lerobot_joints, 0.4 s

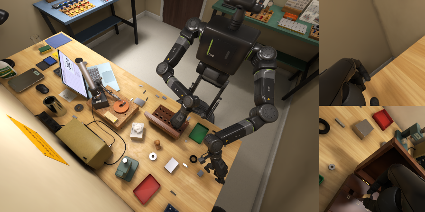R joints 57 6 -69 83 24 -93 62, 502 20 830, -15 -12 -98, 99 -2 -15, 0, tips 16 36 124, 16 56 126, 6 44 67, -10 42 59, -21 40 53. L joints 70 29 -78 60 31 -86 117, 644 331 845, 22 1 -98, -22 -97 -6, 21, tips 16 -22 106, 17 -72 108, 6 -44 74, -10 -40 66, -22 -39 60. Torso joints 304. Base. Camera 926 139 1712, -45 -29 -84, -59 80 4
{"right_j1.pos": 57.2, "right_j2.pos": 6.3, "right_j3.pos": -69.1, "right_j4.pos": 82.8, "right_j5.pos": 24.3, "right_j6.pos": -93.1, "right_j7.pos": 62.0, "right_grip.pos": 0, "right_thumb_x.pos": 16.3, "right_thumb_y.pos": 36.0, "right_thumb_z.pos": 124.3, "right_index_x.pos": 16.3, "right_index_y.pos": 56.2, "right_index_z.pos": 126.0, "right_middle_x.pos": 6.5, "right_middle_y.pos": 44.5, "right_middle_z.pos": 66.6, "right_ring_x.pos": -9.9, "right_ring_y.pos": 41.6, "right_ring_z.pos": 58.7, "right_little_x.pos": -21.2, "right_little_y.pos": 40.4, "right_little_z.pos": 53.4, "left_j1.pos": 70.2, "left_j2.pos": 28.9, "left_j3.pos": -78.2, "left_j4.pos": 60.2, "left_j5.pos": 31.1, "left_j6.pos": -85.9, "left_j7.pos": 116.6, "left_grip.pos": 22, "left_thumb_x.pos": 16.4, "left_thumb_y.pos": -21.6, "left_thumb_z.pos": 106.1, "left_index_x.pos": 16.7, "left_index_y.pos": -72.1, "left_index_z.pos": 107.5, "left_middle_x.pos": 6.2, "left_middle_y.pos": -43.5, "left_middle_z.pos": 74.1, "left_ring_x.pos": -10.0, "left_ring_y.pos": -40.0, "left_ring_z.pos": 66.2, "left_little_x.pos": -21.5, "left_little_y.pos": -38.9, "left_little_z.pos": 59.8, "t1.pos": 303.6, "forward.pos": 0.0, "left.pos": 0.0, "turn_left.pos": 0.0}

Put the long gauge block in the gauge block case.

{"right_j1.pos": 57.6, "right_j2.pos": 6.3, "right_j3.pos": -70.8, "right_j4.pos": 82.8, "right_j5.pos": 23.3, "right_j6.pos": -93.0, "right_j7.pos": 60.3, "right_grip.pos": 0, "right_thumb_x.pos": 16.4, "right_thumb_y.pos": 40.8, "right_thumb_z.pos": 123.0, "right_index_x.pos": 16.9, "right_index_y.pos": 50.5, "right_index_z.pos": 123.7, "right_middle_x.pos": 6.4, "right_middle_y.pos": 44.5, "right_middle_z.pos": 66.2, "right_ring_x.pos": -10.0, "right_ring_y.pos": 41.5, "right_ring_z.pos": 58.6, "right_little_x.pos": -21.2, "right_little_y.pos": 40.6, "right_little_z.pos": 53.1, "left_j1.pos": 70.2, "left_j2.pos": 28.9, "left_j3.pos": -78.2, "left_j4.pos": 60.2, "left_j5.pos": 31.0, "left_j6.pos": -85.9, "left_j7.pos": 116.6, "left_grip.pos": 23, "left_thumb_x.pos": 16.7, "left_thumb_y.pos": -21.3, "left_thumb_z.pos": 106.1, "left_index_x.pos": 16.8, "left_index_y.pos": -72.2, "left_index_z.pos": 107.5, "left_middle_x.pos": 6.2, "left_middle_y.pos": -42.9, "left_middle_z.pos": 74.1, "left_ring_x.pos": -10.0, "left_ring_y.pos": -40.1, "left_ring_z.pos": 66.4, "left_little_x.pos": -21.2, "left_little_y.pos": -38.8, "left_little_z.pos": 60.0, "t1.pos": 303.6, "forward.pos": -0.1, "left.pos": 0.0, "turn_left.pos": 0.0}
